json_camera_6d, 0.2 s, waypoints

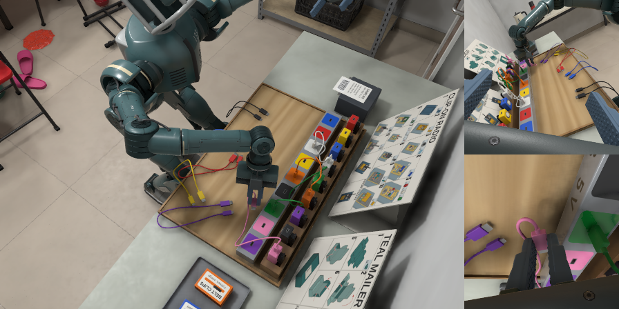R 64 131 1132, -5 80 60, 99 13 -9, 15. L 300 -454 1228, -58 77 -27, -56 -13 82, 110. Base. Camera 1081, 0 -55 -84
{"right": {"position": [0.064, 0.131, 1.132], "rotation": [0.145, -0.584, 0.799, 0.988, 0.127, -0.087], "gripper": 0.015}, "left": {"position": [0.300, -0.454, 1.228], "rotation": [-0.591, -0.626, -0.509, -0.563, -0.132, 0.816], "gripper": 0.110}, "base": [0.000, 0.000, 0.000]}

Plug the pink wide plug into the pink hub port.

{"right": {"position": [0.063, 0.117, 1.109], "rotation": [0.291, -0.645, 0.706, 0.954, 0.248, -0.167], "gripper": 0.000}, "left": {"position": [0.300, -0.454, 1.228], "rotation": [-0.590, -0.626, -0.510, -0.565, -0.132, 0.815], "gripper": 0.110}, "base": [0.000, 0.000, 0.000]}
